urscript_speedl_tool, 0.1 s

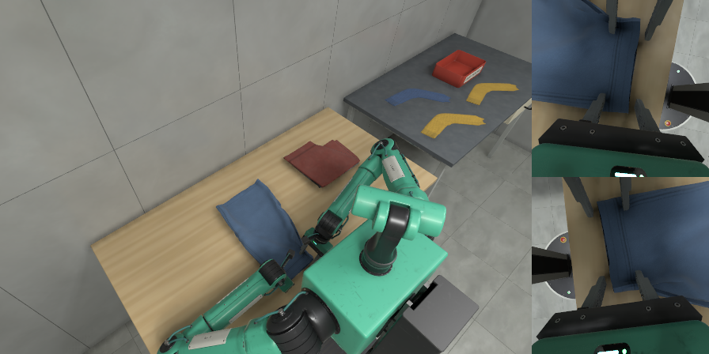R 153 1261 657, -33 92 -19, -67 -9 74, 55. L 54 1261 564, 23 92 31, 66 9 -74, 55. Base. Camera 1287, -1 76 65, 100 1 0

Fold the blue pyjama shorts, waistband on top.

speedl(in_tool([0.002, 0.002, 0.007, 0.00, 0.00, 0.00]), a=5) # right
rq_move(128) # right
speedl(in_tool([-0.003, 0.001, 0.011, 0.00, 0.00, 0.00]), a=5) # left
rq_move(128) # left
set_base([0.000, 0.000, 0.00])
